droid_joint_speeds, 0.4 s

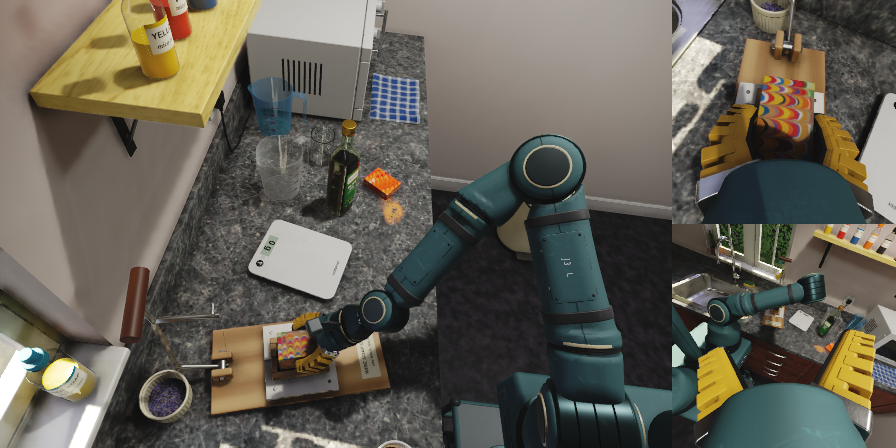R joints -13 -7 -7 109 51 90 57, 348 -84 1442, -21 93 -31, 87 32 38, 87. L joints -3 57 -85 137 162 24 81, 180 605 1001, -17 71 -68, 97 23 0, 52. Torso joints 183. Camera -76 570 1773, 59 0 -81, 10 -99 7

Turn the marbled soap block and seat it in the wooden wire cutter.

[0.00, 0.00, 0.00, 0.00, 0.00, 0.00, 0.00, 0.00, 0.06, 0.16, 0.03, -0.02, -0.09, 0.09, 0.21, 0.15, 0.000]
